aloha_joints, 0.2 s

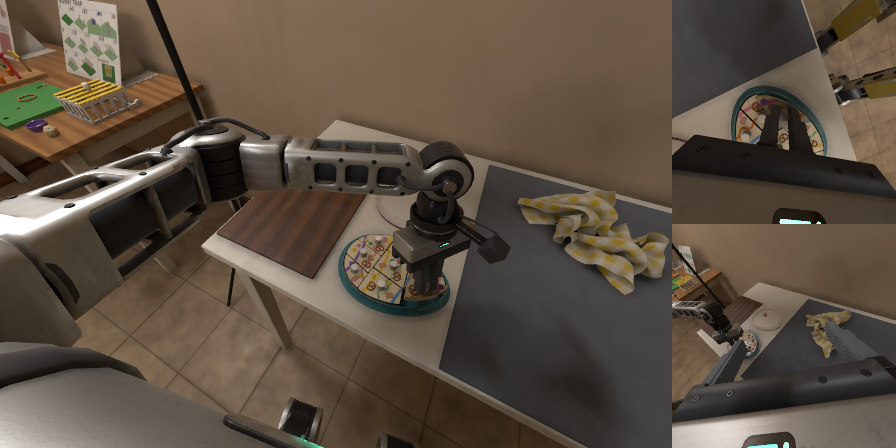R joints -15 60 72 119 -70 90 -15, 325 -406 385, 75 49 -44, 54 -84 0, 110. L joints 73 10 -86 90 -94 83 -60, 363 -63 71, -19 -17 -97, -66 75 0, 14. Torso joints 406. Base. Head 17 49. Camera 114 23 476, 62 19 -76, 29 -96 0
[1.272, 0.166, -1.505, 1.572, -1.642, 1.454, -1.040, 0.12, -0.255, 1.043, 1.263, 2.086, -1.217, 1.575, -0.267, 1.00, 0.406, 0.000, 0.000, 0.000, 0.294, 0.860]

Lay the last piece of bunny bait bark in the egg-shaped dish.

[1.267, 0.165, -1.509, 1.567, -1.646, 1.449, -1.048, 0.08, -0.255, 1.043, 1.263, 2.086, -1.217, 1.575, -0.267, 1.00, 0.406, 0.000, 0.000, 0.000, 0.293, 0.860]
